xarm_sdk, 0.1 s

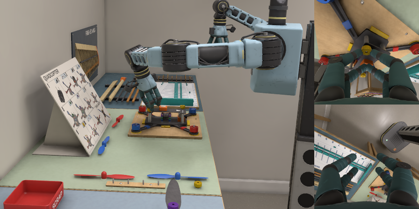R 325 -424 254, 0 0 -100, -70 71 0, 42, tips 19 -29 131, 19 29 131, -19 29 131, -19 -29 131. L 496 37 88, -27 -25 -93, 68 -73 0, 14, tips 18 14 129, 19 -16 130, -19 -5 126, -19 5 126. Base. Camera 9 1534 509, 29 -92 -26, -95 -31 2
right.set_servo_cartesian([325.2, -423.9, 254.1, -179.9, 0.1, -135.4])
right.set_gripper_position(319)
right.move_thumb(18.6, -29.2, 130.6)
right.move_index(18.6, 29.0, 131.4)
right.move_middle(-18.6, 29.0, 131.4)
right.move_ring(-18.6, -28.9, 131.4)
left.set_servo_cartesian([495.8, 36.9, 88.0, -179.9, 21.4, 43.0])
left.set_gripper_position(104)
left.move_thumb(18.1, 14.3, 129.3)
left.move_index(18.6, -15.5, 130.3)
left.move_middle(-18.6, -4.7, 126.3)
left.move_ring(-18.6, 4.6, 126.2)
base.move(0.0, 0.0, 0.0)

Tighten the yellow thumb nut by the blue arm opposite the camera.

right.set_servo_cartesian([325.6, -423.7, 254.0, -179.9, 0.1, -135.4])
right.move_thumb(18.6, -29.9, 131.2)
right.move_index(18.6, 29.3, 131.4)
right.move_middle(-18.6, 29.3, 131.4)
right.move_ring(-18.6, -29.3, 131.4)
left.set_servo_cartesian([495.4, 39.8, 88.5, -179.8, 21.4, 32.5])
left.set_gripper_position(0)
left.move_thumb(18.0, -16.6, 110.4)
left.move_index(18.6, 29.4, 93.3)
left.move_middle(-18.6, 28.3, 97.3)
left.move_ring(-18.6, -28.4, 97.3)
